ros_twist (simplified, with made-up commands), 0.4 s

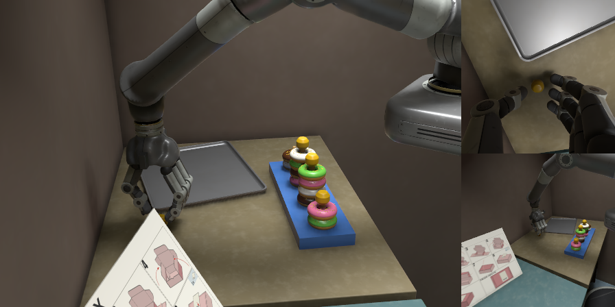R 551 432 54, -2 -1 -100, -89 -46 2, 41, tips 0 -33 176, 30 31 178, 0 31 178, -30 31 178. Camera -207 1144 629, 56 -72 -40, -80 -60 -3

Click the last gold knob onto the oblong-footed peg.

twist: {linear: {x: 0.001, y: -0.001, z: -0.065}, angular: {x: 0.00, y: 0.00, z: -0.02}}
gripper: {position: 0.041}
thumb: {thumb_x: 0.000, thumb_y: 0.000, thumb_z: 0.000}
index: {index_x: 0.000, index_y: 0.000, index_z: 0.000}
middle: {middle_x: 0.000, middle_y: 0.000, middle_z: 0.000}
ring: {ring_x: 0.000, ring_y: 0.000, ring_z: 0.000}
